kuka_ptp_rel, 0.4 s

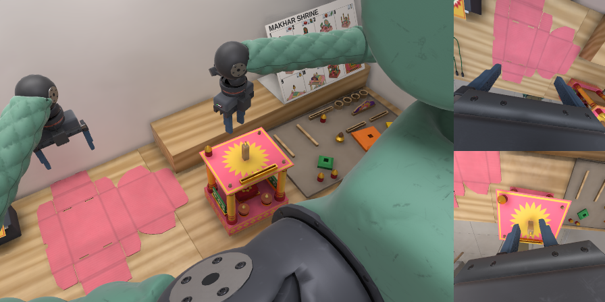R joints 62 43 -75 121 70 -96 59, 626 -116 335, 0 0 -100, 27 -96 0, 39. L joints 50 44 -51 97 63 -101 41, 808 303 318, 0 0 -100, 0 -100 0, 110. Torso joints 945. Base. Camera 7 294 1043, 57 -35 -74, -56 -83 -4

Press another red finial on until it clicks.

R: PTP_REL {A1 -3.56, A2 10.28, A3 0.03, A4 5.07, A5 -1.55, A6 4.38, A7 -4.22}
L: PTP_REL {A1 -0.05, A2 -0.03, A3 -0.03, A4 -0.22, A5 -0.03, A6 0.14, A7 -0.16}
SET_torso({t1 1.0})
